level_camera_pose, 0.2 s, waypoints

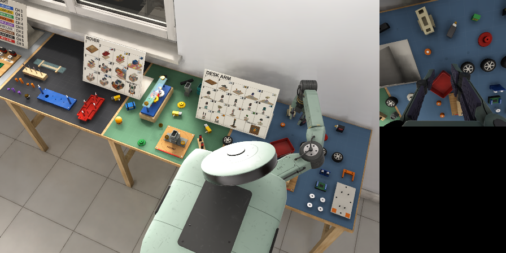R 516 1516 1107, -2 100 0, 83 1 -56, 36. Base. Camera 1669, -3 82 57, 100 3 0
R629879527498600500583501444036 B500500500

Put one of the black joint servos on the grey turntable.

R639880536499600500568501426036
